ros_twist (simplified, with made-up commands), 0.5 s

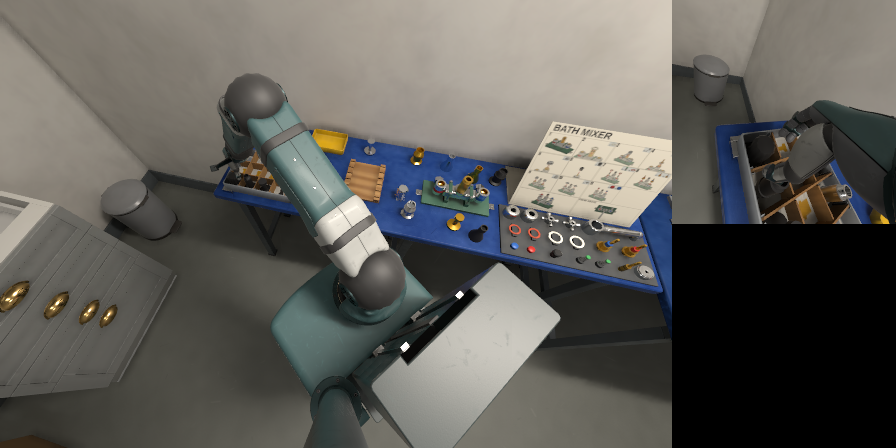R 713 39 91, 2 14 -99, 99 -16 0, 51, tips 15 14 124, 21 79 125, 4 81 126. Base. Head -38 62. Camera -9 134 856, 37 -29 -88, -62 -79 0

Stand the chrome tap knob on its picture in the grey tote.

twist: {linear: {x: -0.159, y: -0.171, z: 0.018}, angular: {x: -0.06, y: 0.01, z: -0.23}}
gripper: {position: 0.050}
thumb: {thumb_x: 0.000, thumb_y: 0.000, thumb_z: 0.000}
index: {index_x: 0.000, index_y: 0.000, index_z: 0.000}
middle: {middle_x: 0.000, middle_y: 0.000, middle_z: 0.000}
cmd_vel: {linear: {x: 0.000, y: 0.000}, angular: {z: 0.000}}
head: {pan: 0.00, tilt: 0.00}
